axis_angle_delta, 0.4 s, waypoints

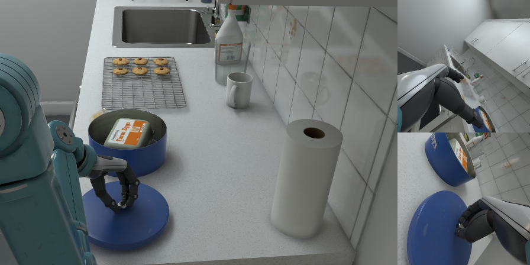R 330 -366 957, -19 -27 -94, 71 -71 5, 13, tips 16 33 124, 21 63 125, 4 60 125. L 538 113 1136, -2 -100 3, -100 2 3, 96, tips 15 12 123, 21 -106 124, 4 -106 125. Camera -446 -396 1612, 84 -14 -52, -13 -99 5

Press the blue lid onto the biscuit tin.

right position: 0.3 -0.1 8.2; gripper: 0.0; thumb: 0.1 1.5 -0.5; index: -0.1 -1.0 -0.4; middle: 0.1 -0.5 -0.2
left position: 0.0 0.0 0.0
